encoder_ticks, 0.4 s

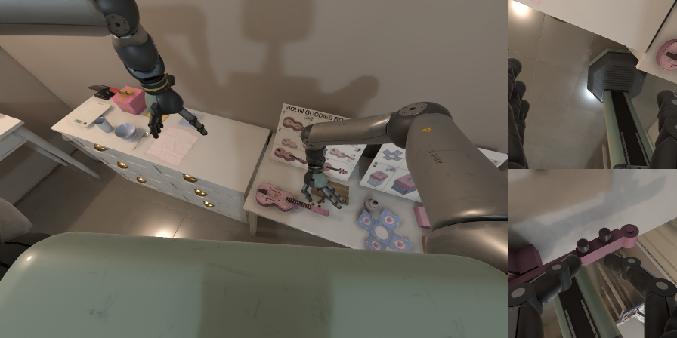R joints 82 19 -131 74 -74 25 -102, 404 -252 79, -54 -18 -82, -32 -86 40, 21, tips 0 -20 145, 23 102 130, 0 19 147, -23 100 132. L joints 130 44 -126 113 -74 23 -117, 494 264 393, 0 0 -100, 0 -100 0, 126, tips 0 76 145, 23 -74 147, 0 -74 147, -23 -74 147. Torso joints 867. Base. Camera 124 5 798, 51 3 -86, 6 -100 0
2978,2267,559,2887,1205,2329,885,21,0,-20,145,23,102,130,0,19,147,-23,100,132,3529,2553,613,3330,1209,2310,712,126,0,76,145,23,-74,147,0,-74,147,-23,-74,147,867,0,0,2048

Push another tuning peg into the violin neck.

2974,2434,674,3004,1240,2224,1261,22,0,-20,145,23,102,130,0,19,146,-23,103,129,3529,2554,613,3330,1209,2310,712,126,0,76,145,23,-74,147,0,-74,147,-23,-74,147,867,0,0,2048
